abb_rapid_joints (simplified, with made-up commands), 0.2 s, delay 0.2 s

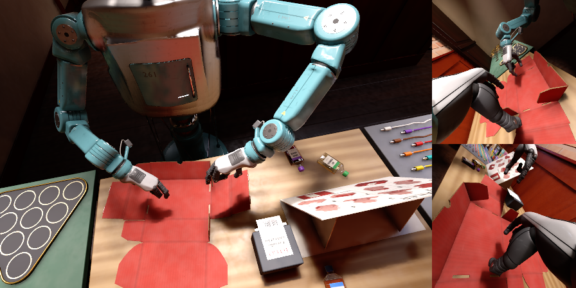R joints 29 27 -38 109 46 -64 -15, 450 -68 75, 6 10 -99, 52 85 12, 43, tips 16 7 122, 16 85 121, 6 44 74. L joints 115 51 -136 105 -21 22 96, 467 161 169, 5 -22 -98, -23 95 -22, 53, tips 16 -1 124, 15 -94 125, 6 -44 74. Torso joints 277. Base. Camera 785 153 808, -57 0 -82, 8 100 -6
T_ROB_R: MoveAbsJ [28.6,27.3,-38.4,109.3,45.6,-63.5,-15.4], v10, fine, tool0;
T_ROB_R: g_MoveTo 43.0;
T_ROB_R: Set_thumb [15.6,6.5,121.9];
T_ROB_R: Set_index [15.5,85.5,121.2];
T_ROB_R: Set_middle [6.5,43.6,73.7];
T_ROB_L: MoveAbsJ [115.0,50.8,-136.1,105.1,-20.8,22.4,96.5], v10, fine, tool0;
T_ROB_L: g_MoveTo 53.1;
T_ROB_L: Set_thumb [15.7,-0.8,123.7];
T_ROB_L: Set_index [15.0,-94.1,125.1];
T_ROB_L: Set_middle [6.1,-43.8,74.1];
Set_torso [276.5];
Set_base [0.0,0.0,0.0];

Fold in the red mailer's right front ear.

T_ROB_R: MoveAbsJ [16.0,39.2,-30.0,122.1,59.5,-52.0,-24.7], v300, fine, tool0;
T_ROB_R: g_MoveTo 31.0;
T_ROB_R: Set_thumb [15.2,16.0,108.5];
T_ROB_R: Set_index [15.7,77.0,108.9];
T_ROB_R: Set_middle [6.5,43.6,73.8];
T_ROB_L: MoveAbsJ [119.9,31.5,-146.2,109.9,-15.9,-0.2,111.9], v400, fine, tool0;
T_ROB_L: g_MoveTo 71.9;
T_ROB_L: Set_thumb [15.4,12.5,123.0];
T_ROB_L: Set_index [15.6,-105.6,123.3];
T_ROB_L: Set_middle [6.1,-43.6,73.3];
Set_base [0.1,0.0,0.0];
